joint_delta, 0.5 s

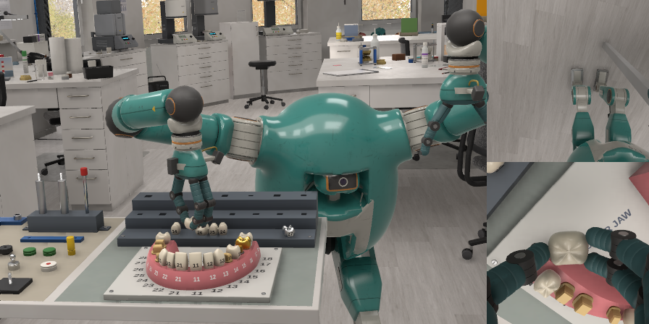R joints 129 92 -79 99 108 -100 -2, 505 -350 87, -1 0 -100, 78 62 -1, 27, tips 0 -23 145, 12 22 147, -12 21 146. L joints 140 70 -67 89 -66 115 -32, 499 199 208, 0 0 -100, 0 -100 0, 126, tips 0 75 145, 12 -74 147, -12 -74 147. Torso joints 315. Base. Camera 1867 -270 510, -97 2 -22, 3 100 -4

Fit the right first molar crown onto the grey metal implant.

R502278527290453477226485t500504499i500496499m500496499 L501500500500501500501500 B500500500
